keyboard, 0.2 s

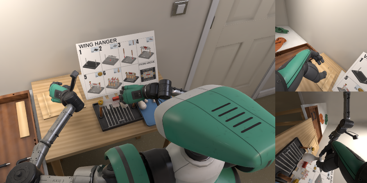R 22 943 773, -28 71 64, -92 -1 -39, 7, tips 15 31 124, 15 62 126, 6 44 70, -10 41 62, -22 40 56. L -252 952 823, 12 64 76, 99 -1 -15, 29, tips 15 -24 124, 24 -69 125, 6 -69 125, -10 -40 66, -22 -40 60. Base. Camera 1166, 6 76 65, 100 -8 0

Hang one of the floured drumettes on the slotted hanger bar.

R> a22 f36 s13 i2 e1 j1 x7
